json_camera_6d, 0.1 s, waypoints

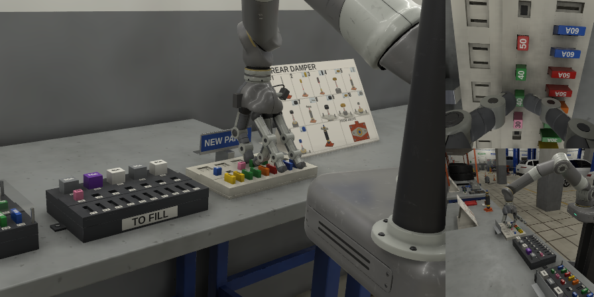R 72 17 1344, -3 96 27, 62 23 -75, 7, tips 0 -16 176, 30 120 161, 0 13 177, -30 123 158. Camera 1317, 4 -96 -29
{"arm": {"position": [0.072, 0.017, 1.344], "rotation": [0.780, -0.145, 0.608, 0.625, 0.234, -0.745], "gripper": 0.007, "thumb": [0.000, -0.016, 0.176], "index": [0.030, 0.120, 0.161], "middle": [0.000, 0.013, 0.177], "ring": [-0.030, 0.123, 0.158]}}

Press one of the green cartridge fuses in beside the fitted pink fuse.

{"arm": {"position": [0.071, 0.017, 1.343], "rotation": [0.780, -0.145, 0.608, 0.625, 0.234, -0.745], "gripper": 0.000, "thumb": [0.000, 0.017, 0.156], "index": [0.030, 0.114, 0.166], "middle": [0.000, -0.035, 0.143], "ring": [-0.030, 0.115, 0.164]}}
